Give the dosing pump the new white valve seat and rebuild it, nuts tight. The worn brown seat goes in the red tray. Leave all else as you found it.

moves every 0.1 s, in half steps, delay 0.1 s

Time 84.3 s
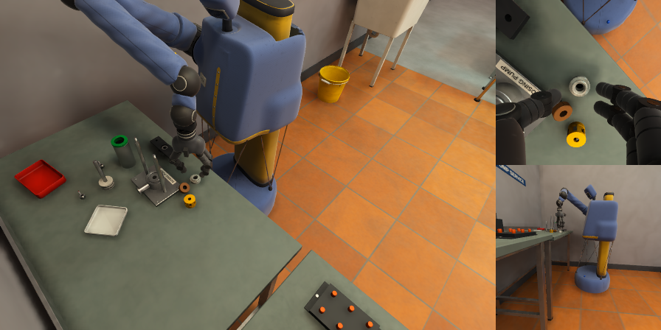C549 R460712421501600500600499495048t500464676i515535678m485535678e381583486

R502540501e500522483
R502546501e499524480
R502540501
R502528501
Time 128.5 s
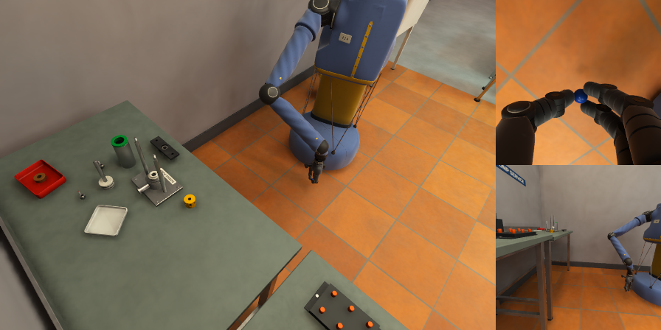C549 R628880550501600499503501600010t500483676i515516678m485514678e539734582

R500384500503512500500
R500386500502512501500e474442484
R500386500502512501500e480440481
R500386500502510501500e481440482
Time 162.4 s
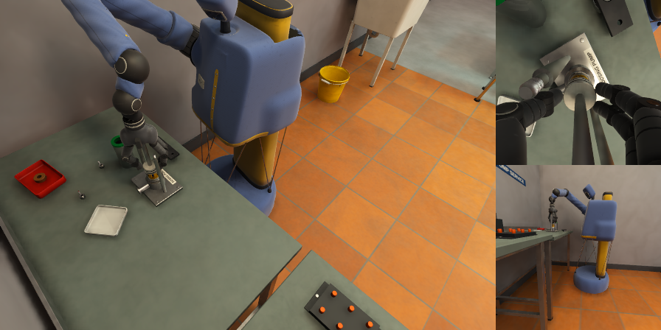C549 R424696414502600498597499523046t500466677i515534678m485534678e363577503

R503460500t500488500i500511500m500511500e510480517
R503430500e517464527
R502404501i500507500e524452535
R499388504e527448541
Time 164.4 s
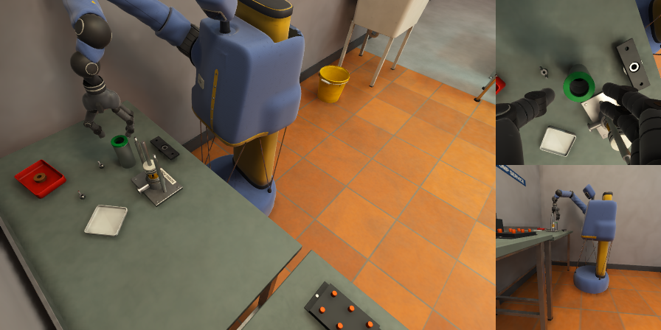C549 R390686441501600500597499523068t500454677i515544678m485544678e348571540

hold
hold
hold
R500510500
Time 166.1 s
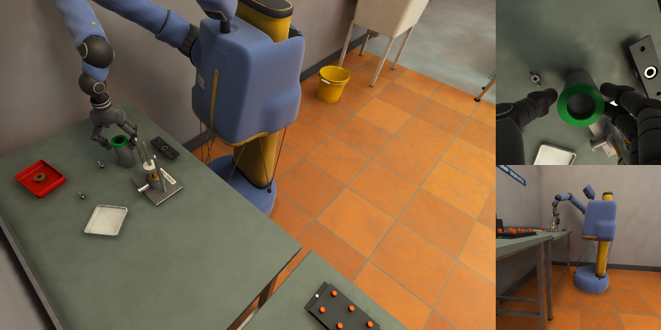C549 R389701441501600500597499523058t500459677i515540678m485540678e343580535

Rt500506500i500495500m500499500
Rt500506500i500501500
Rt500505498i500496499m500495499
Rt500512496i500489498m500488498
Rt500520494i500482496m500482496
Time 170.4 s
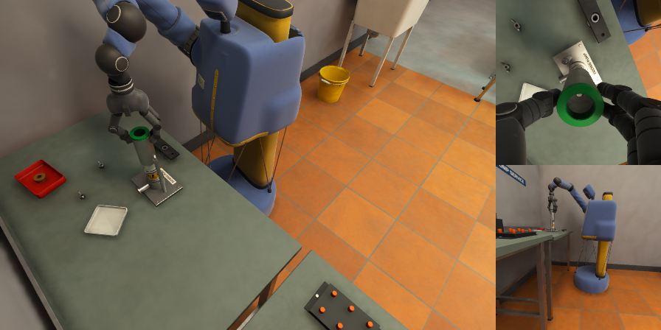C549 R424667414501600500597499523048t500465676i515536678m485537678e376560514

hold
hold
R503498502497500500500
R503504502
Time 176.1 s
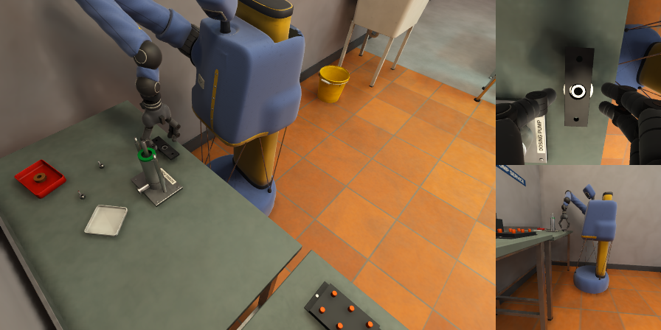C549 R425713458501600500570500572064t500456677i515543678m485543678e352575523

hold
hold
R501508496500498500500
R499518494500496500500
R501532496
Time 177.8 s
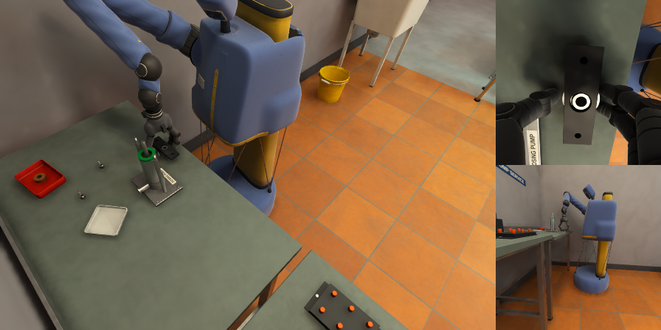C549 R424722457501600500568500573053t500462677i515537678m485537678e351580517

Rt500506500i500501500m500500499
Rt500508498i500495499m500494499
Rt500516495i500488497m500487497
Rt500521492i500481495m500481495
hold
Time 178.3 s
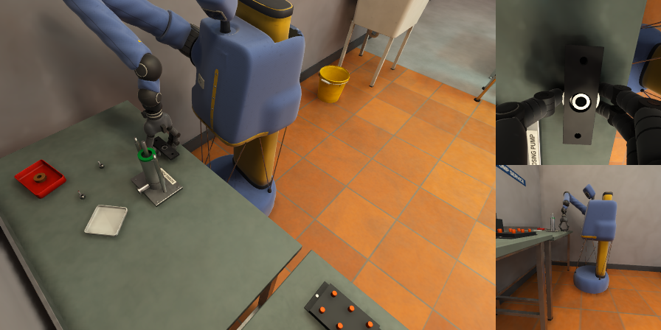C549 R424723457501600500568500573044t500468677i515534678m485535678e351580517

Rt500522492i500482495m500481495
Rt500522493
hold
hold
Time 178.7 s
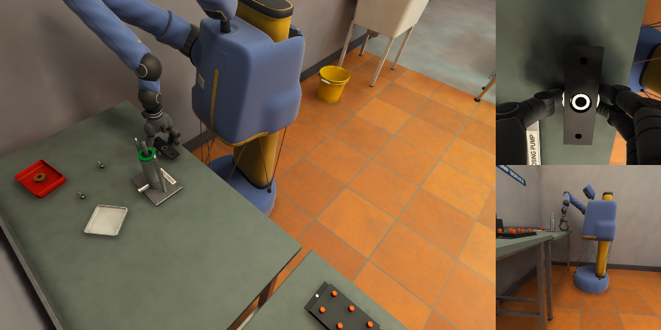C549 R424723457501600500568500573044t500468676i515534678m485535678e351580517

hold
hold
R503496502
hold
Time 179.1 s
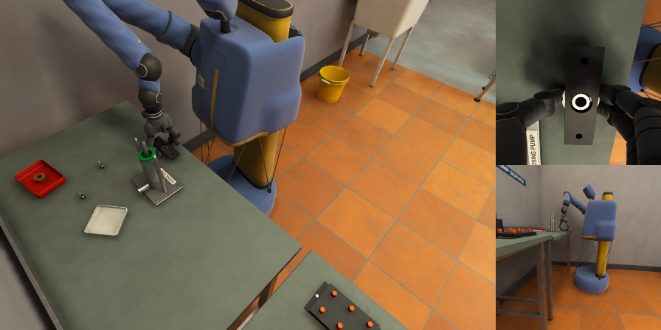C549 R424723457501600500568500573044t500468676i515534678m485535678e351580517

hold
hold
R501484498
R503470500
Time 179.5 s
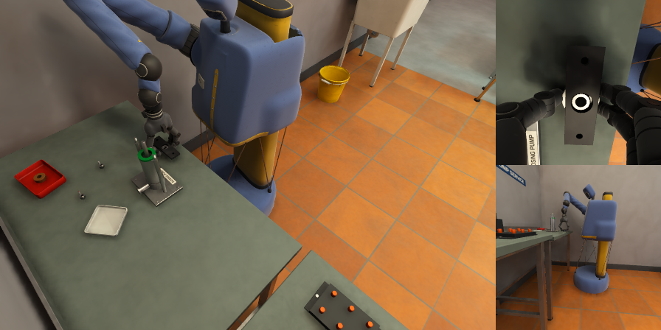C549 R424723457501600500568500573044t500468676i515534678m485535678e351580517

R503448500
R503424500
R502404497e520452558
R503392492e526446560
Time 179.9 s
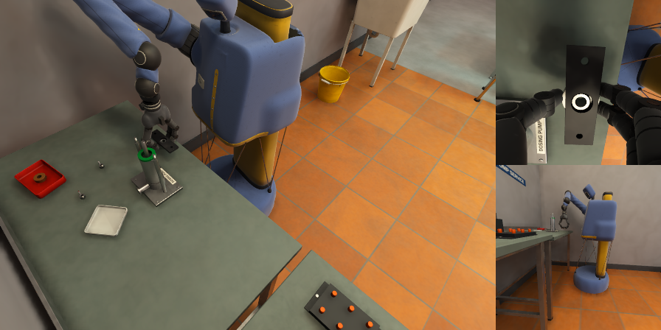C549 R424711457501600499568500573044t500468676i515534678m485535678e352575523

R503388482e528450554
R503388472e530456544
R502396460e534462529
R503402448e539466511
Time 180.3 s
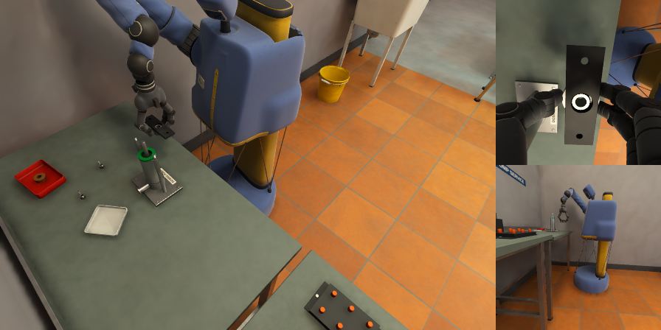C549 R424688453501600500568500573044t500468676i515534678m485535678e358564534

R502408435e545466495
R502414425e550468482
R503424416e552474468
R501430412499502502500e555478461
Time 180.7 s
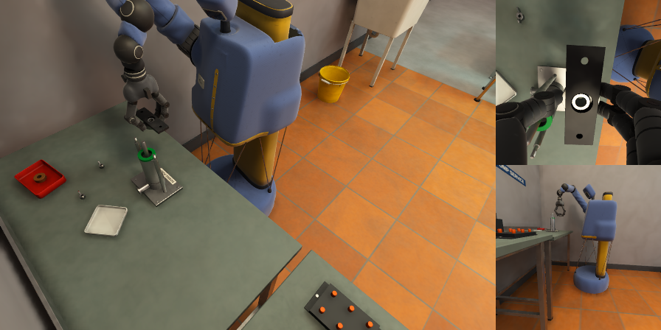C549 R424669437501600500568499573044t500468676i515534678m485535678e369556533

R502434411e556480456
R503438414e559482456
R502452428e551488460
R502470442e536496464
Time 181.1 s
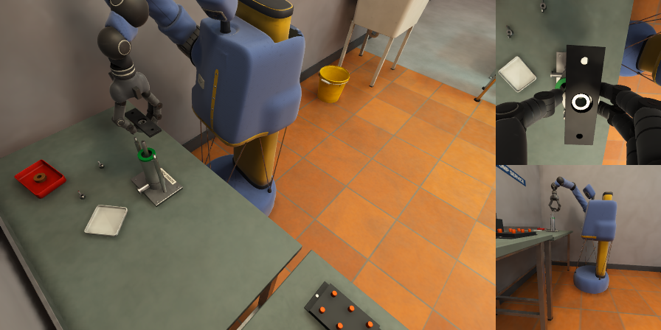C549 R424658422501600500569499573044t500468676i515534678m485535678e379552526

R502498462e515504469
R502522477e498514472
R503532490e488516479
R502526497e488514486
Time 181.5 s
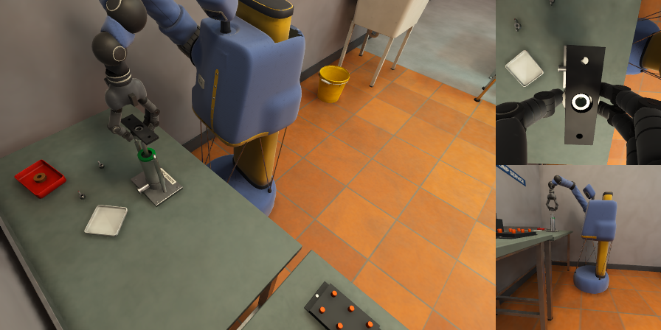C549 R424660414501600500569499573044t500468676i515534678m485535678e382554518

R504512501e493508493
Re495506497
R504496501
hold
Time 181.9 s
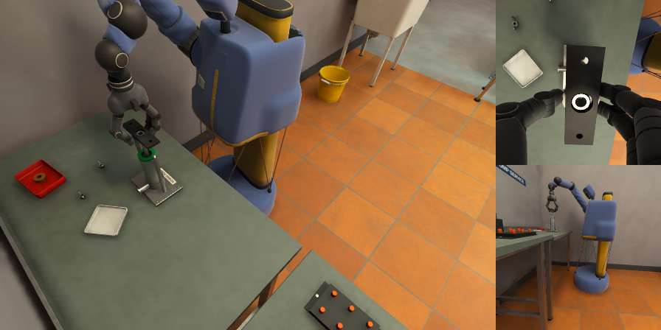C549 R424662414501600500569500573044t500468676i515534678m485535678e381555518

hold
hold
R501500498501502498500
R501506498502502497500
R501512498
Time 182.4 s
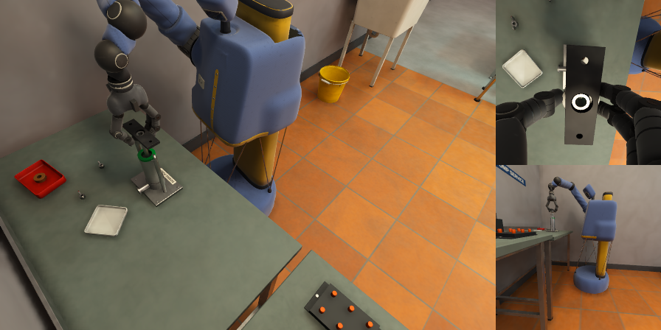C549 R424663414502600500569499572044t500468676i515534678m485535678e380556517

R503514500
R504516501
R504518501
R502528501
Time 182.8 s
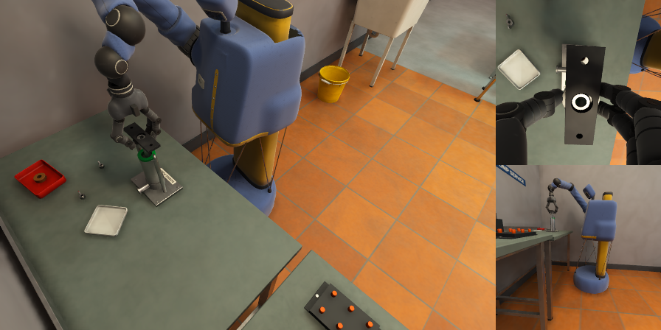C549 R424668414502600501569498572044t500468676i515534678m485535678e378558515

R502534501e489514485
R503530500e492514487
R503522500e494512488
R502520501e491514489
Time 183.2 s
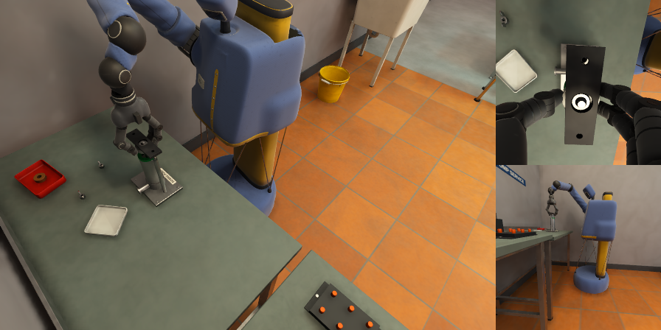C549 R424675414502600501569498572044t500468676i515534678m485535678e376561513

R502520501e491512489
R503518500
R503514500
R503510500
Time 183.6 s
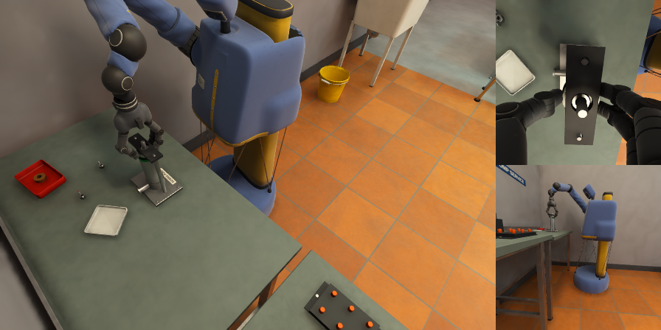C549 R424679414502600501570498572044t500468676i515534678m485535678e375562512

R503508500
hold
hold
R504500501t500517495i500486497m500486497
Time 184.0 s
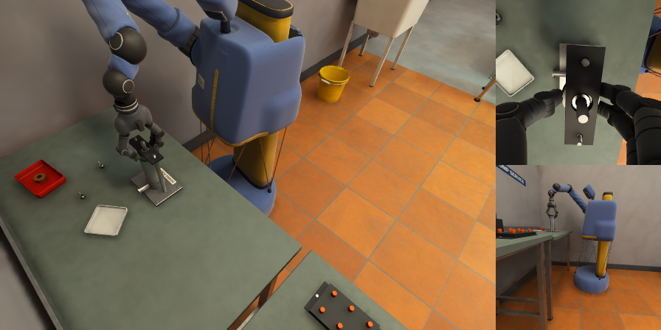C549 R424680414502600501569498572044t500468676i515534678m485535678e374563511

Rt500510499i500492500m500491500
R503500500t500486507i500512505m500511505
Rt500457505i500533505m500533505
Rt500448500i500549500m500549500
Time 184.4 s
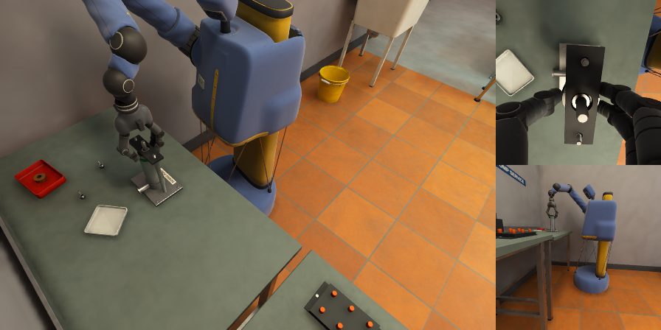C549 R424681414502600501569498572074t500451683i515548683m485548683e374563511

Rt500458494
Ri500521495m500522495
Ri500511496m500511496
Rt500496499i500507498
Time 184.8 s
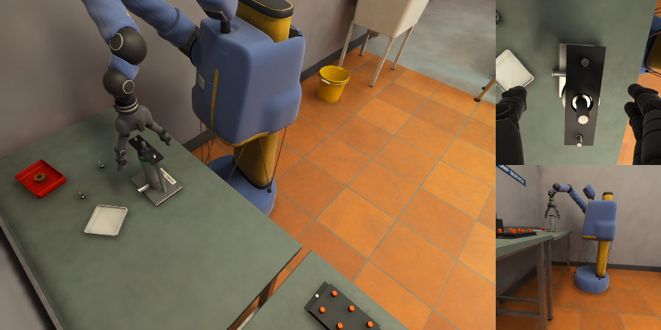C549 R424681414502600501569498572152t500410678i515585680m485586680e374563511

R503496500t500498499
R503480500
R503460500
R502440501
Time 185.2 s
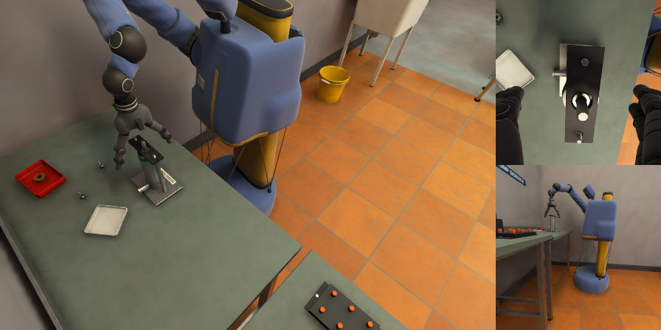C549 R424677414502600500569498572152t500408677i515591678m485590678e375562512

R496432502t500504500i500496500m500495500
R478440507t500512500i500488500m500488500e517472532
R461456514t500512500i500489500m500488500
R443484521t500510499i500489499m500489499
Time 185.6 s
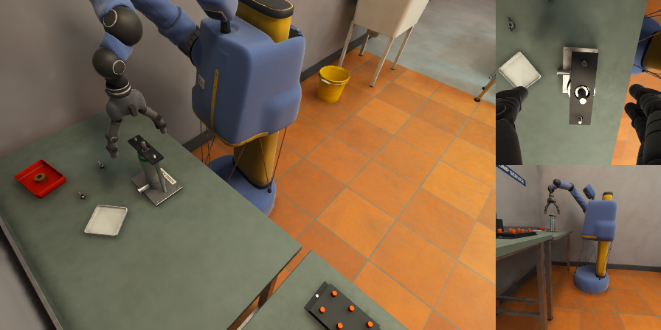C549 R419665416502600501569498572138t500419677i515580679m485579678e377556519

R435508522t500507500i500489500m500489500
R431524525t500506500i500489500m500488500
R434528524500500503500t500506500i500488500m500487500
R435528525t500507500i500489500m500488500
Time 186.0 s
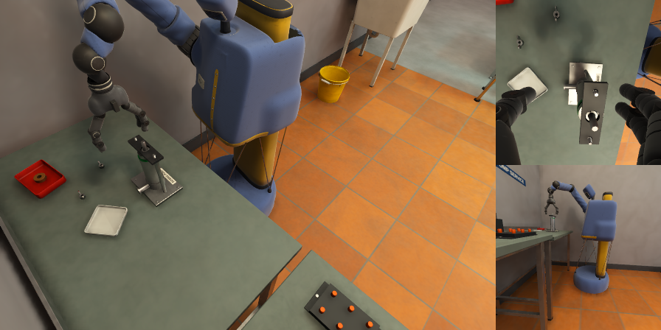C549 R406668420502600500569498572118t500427677i515568678m485566678e372558524

R437528524t500507500i500489500m500488500e471512524
R435528522t500508500i500488500m500488500e470512525
R437530524t500509500i500488500m500488498
R435530525t500509500i500488496m500488492
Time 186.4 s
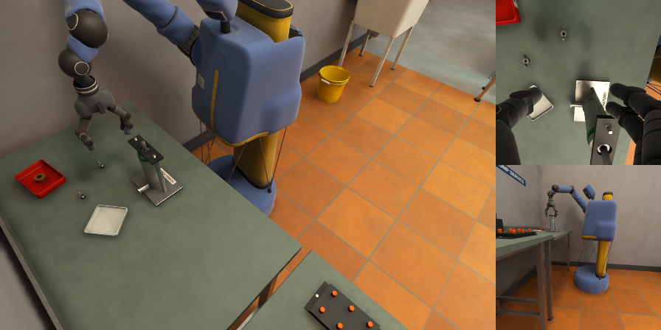C549 R391676425502600501569498572091t500437677i515552678m485549677e363561531

R437532524t500510500i500488490m500488487
R438536522t500509499i500487483m500488485
R442542520499498502500t500509499i500489486m500489490
R447548519t500511491i500490492m500490495e472522512
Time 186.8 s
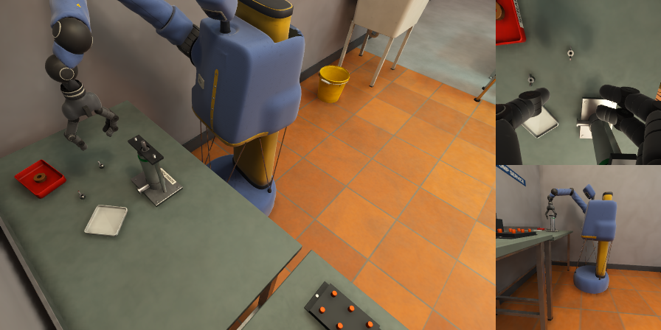C549 R377684430502600500569499572062t500449676i515534662m485533661e355566536

R453554518t500512487i500490498m500491499
R462560515500500503500t500512485i500495500m500495500
R469566512t500511490i500495500m500496500
R476570510t500509495m500498500
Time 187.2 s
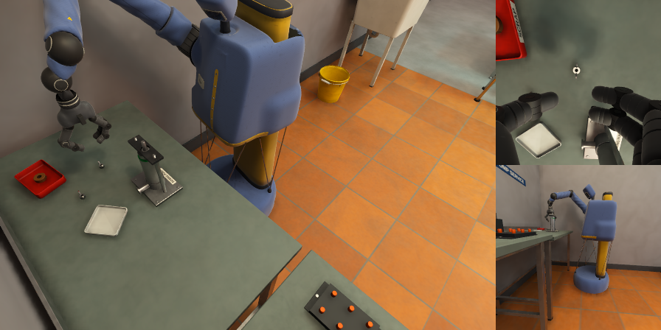C549 R368697433501600500569499573037t500465660i515526660m485525660e349572536

R483574507t500507499e469540485
R492574504t500505500e473538479
R499574502t500504500e475540477
R502562501t500503500
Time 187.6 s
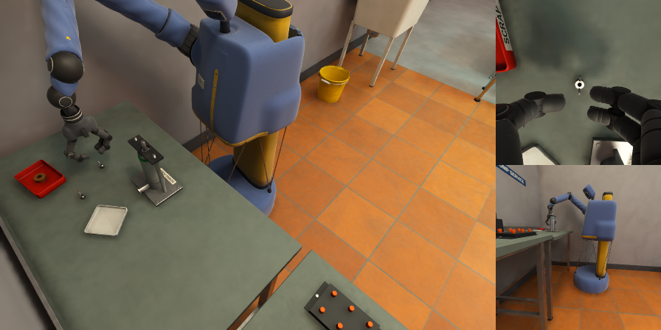C549 R365711434501600501569499573029t500472659i515524660m485523660e345577534

R502548501
R503524500
hold
hold
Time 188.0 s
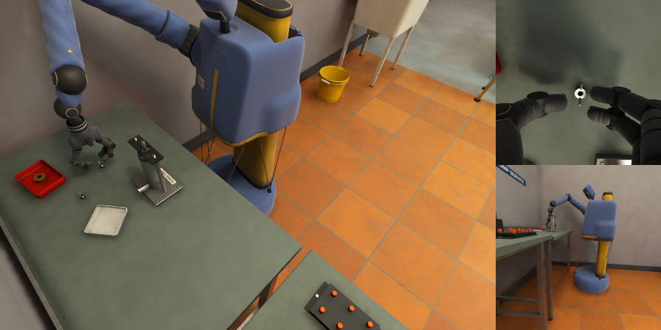C549 R365720434500600500569499573027t500474659i515524660m485523660e342583530

R503496500
R503500500
R501514498
R501528498
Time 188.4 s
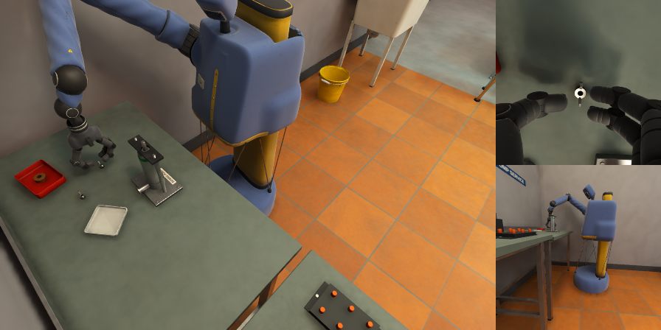C549 R365721434500600500569500573027t500474659i515524660m485523660e341584530

R501536498
R503536500
R504528501e493516490
R503518500
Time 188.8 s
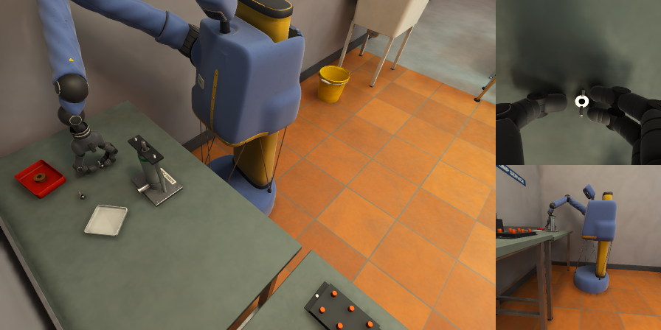C549 R365728434501600500569499573027t500474659i515524660m485523660e339588528

hold
hold
R502502501
R502498501t500503500i500496500m500496500
R502496501t500504500i500495500
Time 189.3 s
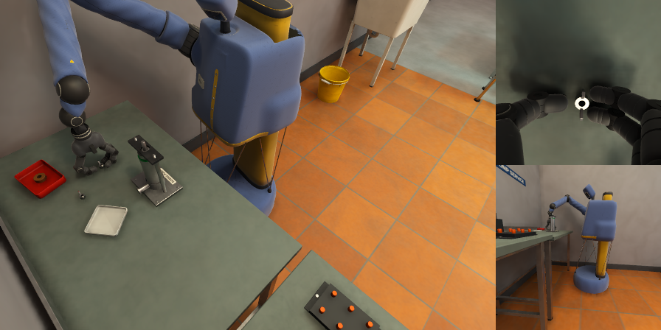C549 R365728434500600500569500573026t500475658i515524660m485523660e339588527

Rm500495500
Rt500503500i500495500m500495500
Rt500503500i500495500m500495500
R503498500t500503500i500495500m500495500
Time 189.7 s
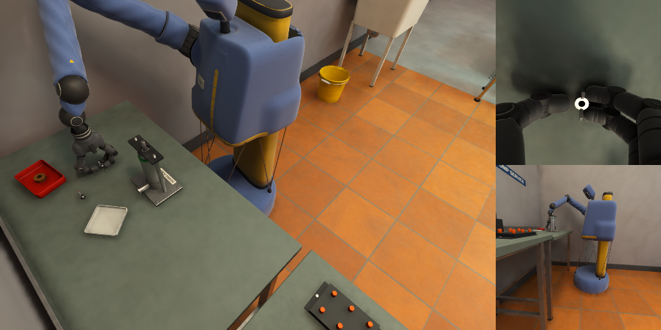C549 R365728434500600500569500573014t500480658i515517660m485516660e339588527

Rt500504500i500495500m500495500
Rt500504500i500495500m500495500
Rt500499500i500500499m500500499
R503498500t500501499i500499499m500499499
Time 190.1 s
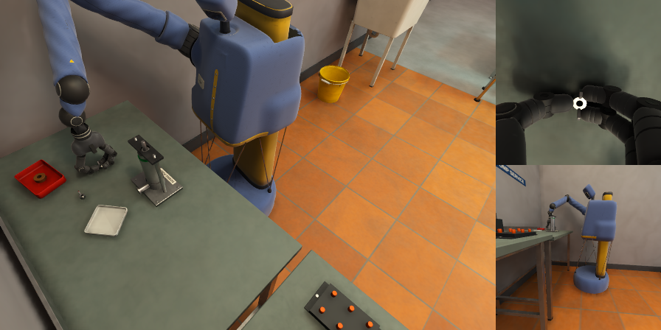C549 R365728434500600500569500573008t500482659i515513660m485513660e339588527

Rt500503497i500498498m500498498
Rt500505497i500497498m500497498
hold
Rt500505499i500496499m500496499
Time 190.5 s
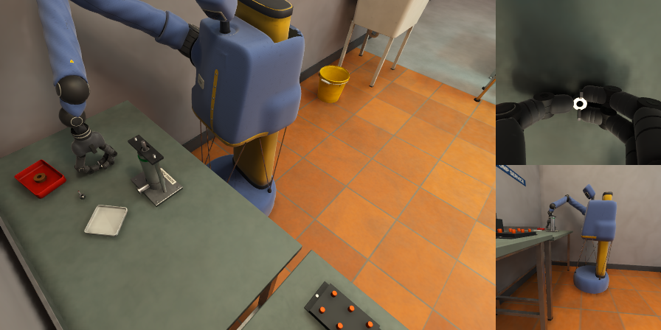C549 R365728434500600500569500573008t500483657i515513659m485513659e339588527

Rt500504499
hold
Rt500505498i500495498m500495498
R503496500
R503490500
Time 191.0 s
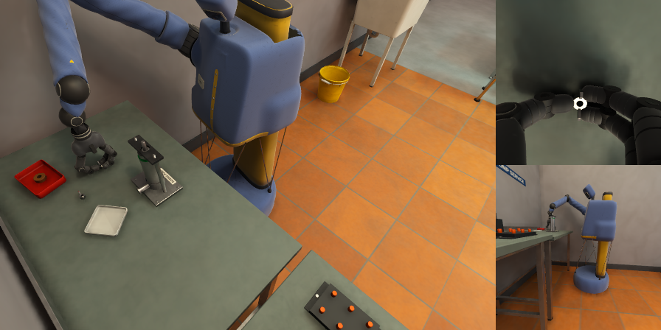C549 R365728434500600500569500573007t500483658i515513660m485512660e339588527

R503478500
R506452499
R510428497e518464520
R521408495e528452523
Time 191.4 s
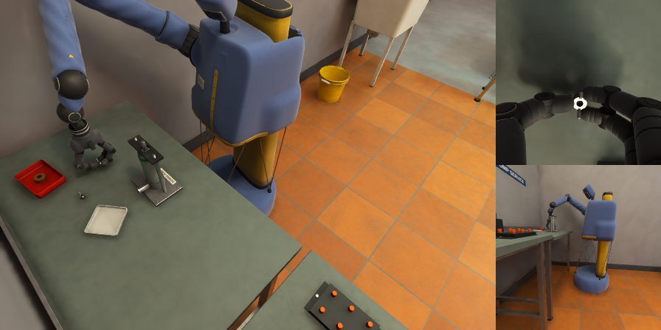C549 R365722434500600500569500573007t500483658i515513660m485512660e340586529

R535398493e535448520
R551398490e539450511
R563404484e542452503
R574414482500500500500e543458494
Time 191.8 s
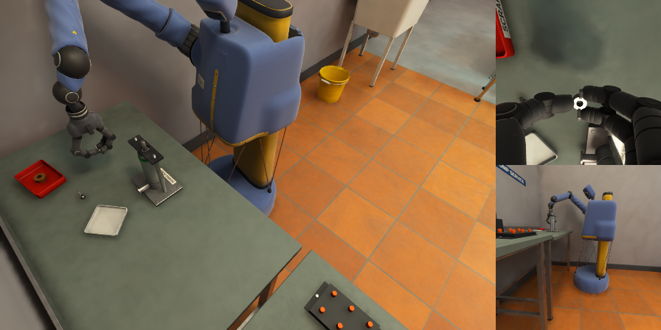C549 R373701432500600500569500573007t500483658i515513660m485512660e348575533

R583420480e544462490
R584424481e544464487
R584424481e545466485
R586424480e545468485
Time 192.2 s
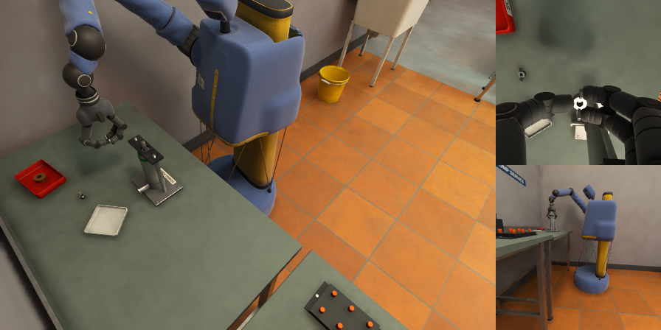C549 R392683428500600500569500572007t500483658i515513660m485512660e360563531

R586424480e548468485
R583428480e548470485
R577436481500502500500e543474484
R562468485e527488483
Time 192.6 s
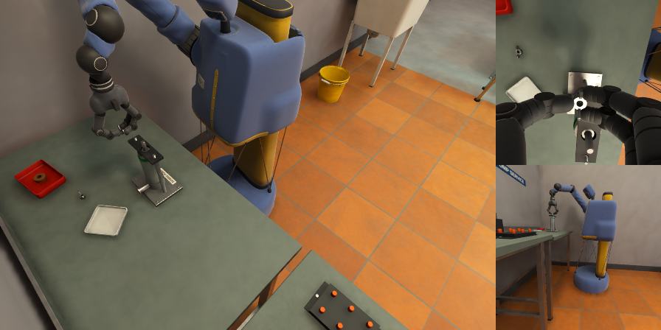C549 R408669424500600499569501572007t500483658i515513660m485512660e371556528

R543502491
R522528496
R508534499
R504522501
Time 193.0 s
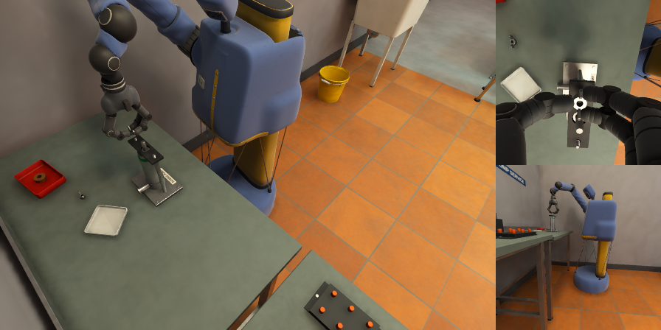C549 R414672423500600500569500572007t500483658i515513660m485512660e371558524

R503506500
hold
R503498500
hold
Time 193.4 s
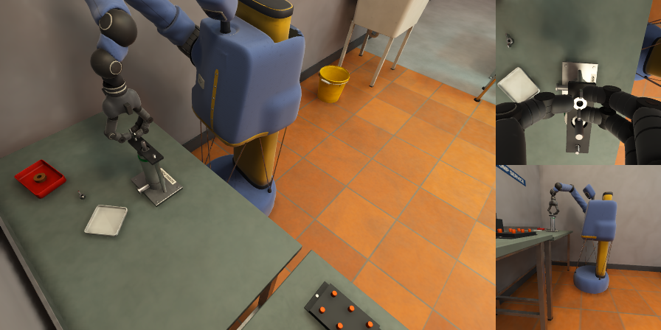C549 R414673423500600500569500572007t500483658i515513660m485512660e371558524

hold
R503500500
R503500500
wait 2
R504500501504500498500
R508502503508500496500
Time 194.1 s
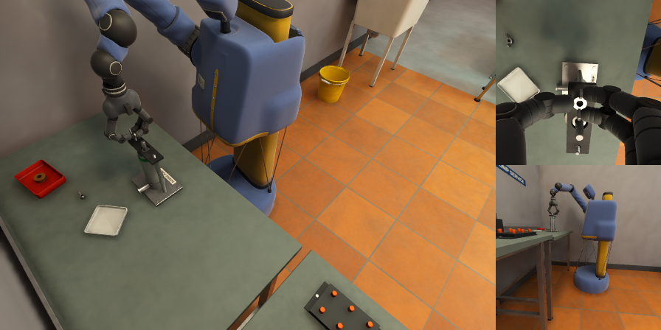C549 R414673423501600500569499572007t500483658i515513660m485512660e371559524

R506508502
R504512501504500498500
R502512501
R502510501
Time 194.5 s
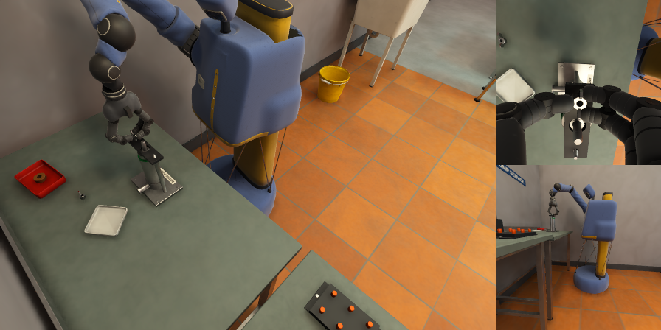C549 R415676424503600504569495572007t500483658i515513660m485512660e370560522

R503506500
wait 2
Rt500503499i500496498m500496498
Rt500501499i500499499m500499499
Rt500499500i500501500m500501500
Rt500498500i500502500m500502500
Rt500497500i500503500m500503500
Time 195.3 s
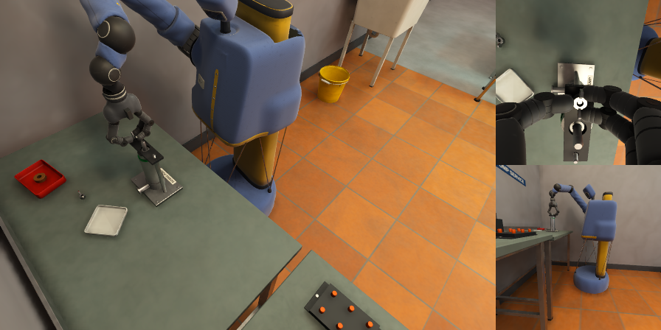C549 R414677424503600504569495572009t500482658i515514660m485514660e369561521

Rt500496500i500504500m500504500
Rt500488501i500513500m500514500
Rt500488500i500514500m500515500
hold
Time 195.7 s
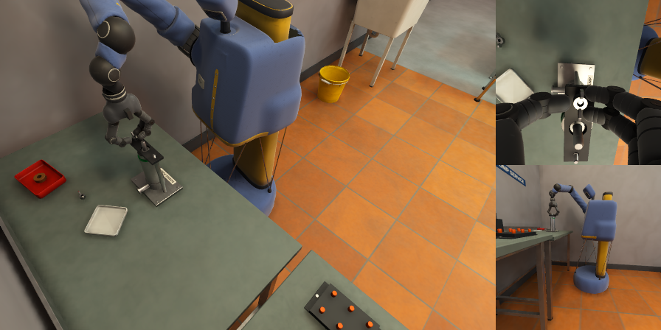C549 R414677424503600504569495572027t500474659i515523660m485523660e369561521

Rt500497500m500505500
Rt500494501i500507502m500507502
R504492501t500492509i500515515m500515515
R504484501t500481518i500518517m500517517
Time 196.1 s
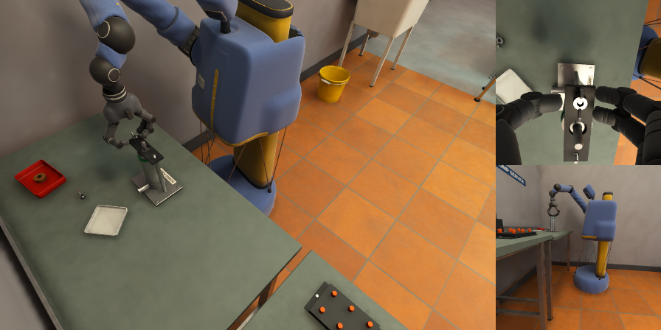C549 R414677424503600504569495572042t500467659i515531661m485531661e369561521

R507480505499500502500
R509480511496500502500i500506505m500506505
R513480519496500502500t500497502i500502501e504486525
R517482522496500502500e504486525
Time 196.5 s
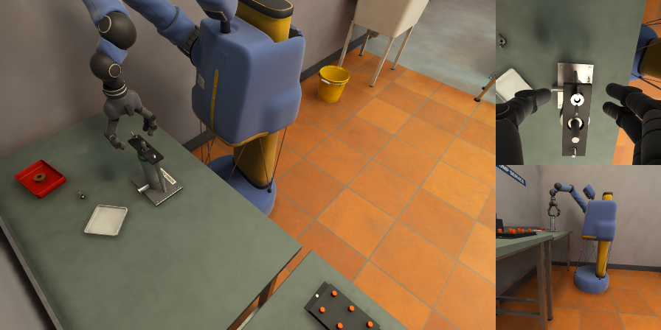C549 R415673425502600502569497572080t500448678i515550678m485550678e370558525

R516488519498500503500e502490518
R512494514498500503500
R507498507
hold
